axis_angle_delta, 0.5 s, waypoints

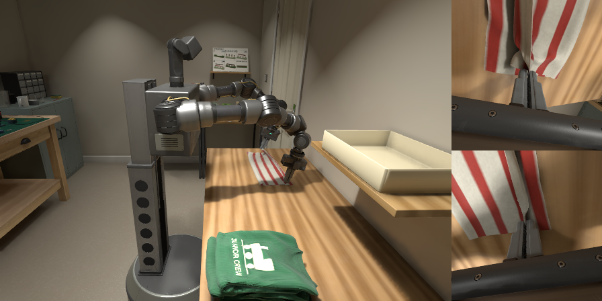R 581 -48 22, -24 -1 -97, 97 6 -24, 3. L 512 368 41, -39 -13 -91, -91 -5 40, 2. Base. Camera 278 -1145 566, 0 94 -34, 100 1 2

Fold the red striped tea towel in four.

right position: 0.1 0.0 0.0; rotation: -0.36 -0.93 0.01 1.3; gripper: 0.7
left position: 2.2 0.2 -0.6; rotation: 0.37 -0.93 0.02 1.4; gripper: 1.7
